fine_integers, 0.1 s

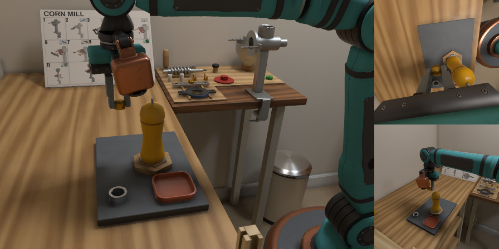R 750 3 172, 0 0 -100, -97 -24 0, 24. Camera 697 670 454, -13 -88 -45, -99 13 4
74951,269,17231,-24734,19362,-11,2371

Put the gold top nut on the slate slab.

76887,20,12898,-18996,25029,-2,1351
